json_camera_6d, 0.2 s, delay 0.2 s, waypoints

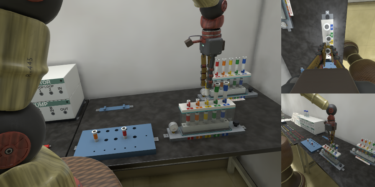R 269 -44 756, 9 89 44, 6 43 -90, 14. Base. Camera 1352, -9 -90 -43
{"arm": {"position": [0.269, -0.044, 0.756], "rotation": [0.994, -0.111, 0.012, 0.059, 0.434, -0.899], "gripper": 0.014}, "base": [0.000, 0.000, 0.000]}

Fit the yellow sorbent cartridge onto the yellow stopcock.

{"arm": {"position": [0.269, -0.042, 0.757], "rotation": [0.994, -0.105, 0.017, 0.061, 0.426, -0.903], "gripper": 0.007}, "base": [0.000, 0.000, 0.000]}
